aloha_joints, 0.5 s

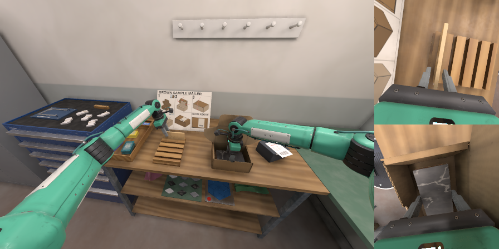R joints 92 29 -106 84 -86 75 -37, 660 -150 48, 0 1 -100, 100 1 0, 75. L joints 70 27 -56 52 80 -91 110, 778 247 73, 0 -34 -94, -100 -1 1, 30. Torso joints 634. Base. Camera 146 14 593, 82 13 -56, 15 -99 0
[1.230, 0.469, -0.981, 0.915, 1.390, -1.589, 1.927, 0.27, 1.611, 0.514, -1.852, 1.470, -1.507, 1.308, -0.641, 0.68, 0.634, 0.000, 0.000, 0.000]

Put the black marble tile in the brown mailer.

[1.222, 0.466, -0.983, 0.907, 1.388, -1.579, 1.919, 0.00, 1.604, 0.513, -1.854, 1.468, -1.511, 1.303, -0.641, 0.77, 0.634, 0.000, 0.000, 0.000]
